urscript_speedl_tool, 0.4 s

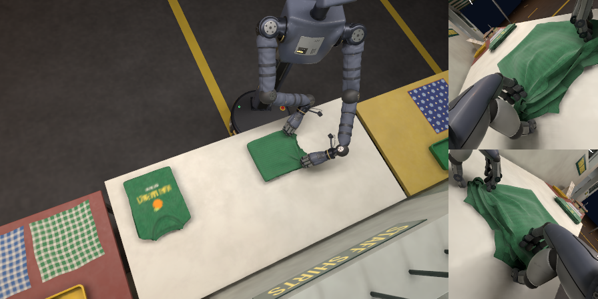R 593 1563 729, -11 97 -19, -53 -22 -82, 43, tips 15 18 124, 21 76 126, 4 77 125, -13 78 121, -27 79 109. L 674 1563 537, -22 98 -5, 96 22 18, 45, tips 16 -16 124, 21 -77 125, 4 -77 125, -13 -77 122, -27 -79 110. Base. Camera 1584, 10 93 35, 99 -11 0

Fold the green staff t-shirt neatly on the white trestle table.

speedl(in_tool([-0.001, -0.002, 0.002, -0.06, -0.01, 0.01]), a=5) # right
rq_move(177) # right
set_thumb([-0.001, 0.014, -0.002]) # right
set_index([0.000, -0.019, 0.000]) # right
set_middle([0.000, -0.016, 0.000]) # right
set_ring([0.000, -0.016, 0.000]) # right
set_little([0.000, -0.018, 0.000]) # right
speedl(in_tool([0.000, 0.002, 0.001, 0.06, 0.01, 0.00]), a=5) # left
rq_move(173) # left
set_thumb([0.002, -0.010, 0.000]) # left
set_index([0.000, 0.016, 0.000]) # left
set_middle([0.000, 0.016, 0.000]) # left
set_ring([0.000, 0.017, 0.000]) # left
set_little([0.000, 0.010, 0.000]) # left
set_base([0.000, 0.000, 0.000])
